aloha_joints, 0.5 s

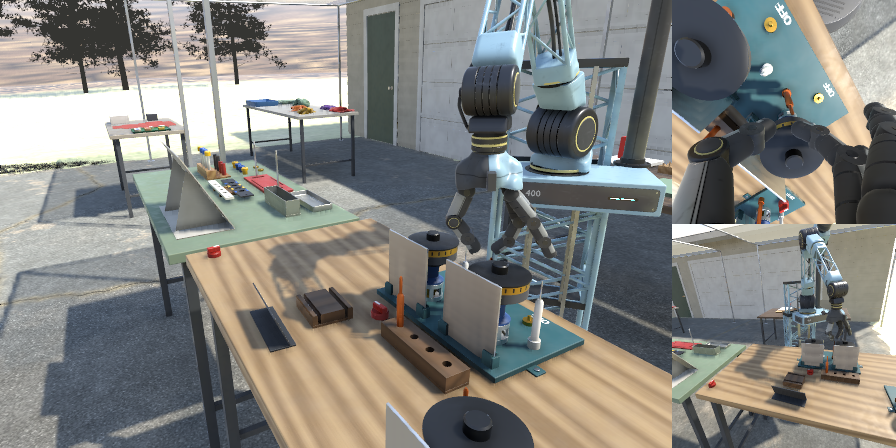R joints 35 22 22 117 -8 45 -107, 590 -149 1036, -3 5 -100, -15 99 5, 18, tips 0 -22 173, 30 103 173, 0 19 176, -30 105 172. Torso joints 533. Base. Camera 1430 -121 1362, -88 -34 -33, -36 93 -3
[0.616, 0.391, 0.384, 2.036, -0.145, 0.785, -1.873, 0.12, 0.000, -0.022, 0.173, 0.030, 0.103, 0.173, 0.000, 0.019, 0.176, -0.030, 0.105, 0.172, 0.533, 0.000, 0.000, 0.000]

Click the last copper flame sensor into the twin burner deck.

[0.544, 0.504, 0.175, 1.793, 0.028, 0.935, -1.186, 0.17, 0.000, -0.026, 0.176, 0.030, 0.124, 0.158, 0.000, 0.024, 0.178, -0.030, 0.124, 0.157, 0.533, 0.000, 0.000, 0.000]
